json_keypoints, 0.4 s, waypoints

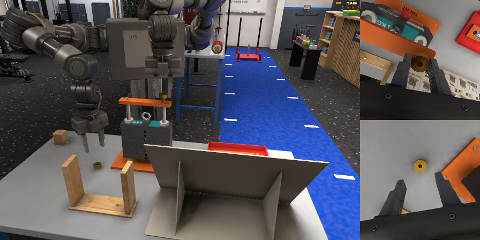R 513 -242 97, 0 0 -100, -52 86 0, 49. L 546 9 293, 0 0 -100, 15 99 0, 29. Base. Camera 1349 -108 591, -88 19 -44, 21 98 1
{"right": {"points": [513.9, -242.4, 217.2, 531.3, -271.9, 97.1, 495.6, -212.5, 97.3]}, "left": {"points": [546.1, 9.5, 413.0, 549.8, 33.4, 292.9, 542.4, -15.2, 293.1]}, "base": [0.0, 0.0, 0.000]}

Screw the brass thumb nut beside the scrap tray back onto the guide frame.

{"right": {"points": [513.8, -242.6, 185.5, 531.7, -271.9, 65.4, 495.9, -212.5, 65.6]}, "left": {"points": [546.0, 9.3, 412.6, 549.3, 30.9, 292.5, 542.6, -12.7, 292.6]}, "base": [0.1, 0.0, 0.000]}
